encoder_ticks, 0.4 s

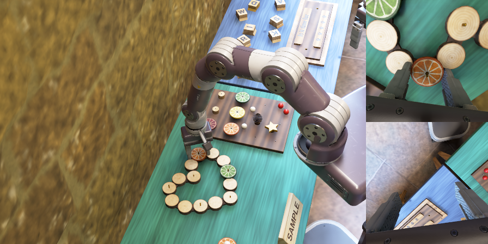R joints 18 7 9 133 0 30 -18, 313 -271 278, 0 0 -100, 0 100 0, 94. L joints 23 48 39 76 0 18 -45, 421 340 27, -1 0 -100, 38 93 -1, 54. Torso joints 852. Base. Camera -465 890 1376, 57 -33 -75, -56 -83 -7
2254,2131,2150,3566,2049,2393,1841,94,2308,2589,2496,2909,2052,2250,1533,54,852,0,0,2048

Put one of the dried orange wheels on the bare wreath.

2254,2131,2150,3566,2048,2393,1842,94,2308,2589,2496,2909,2052,2251,1534,66,852,0,0,2048
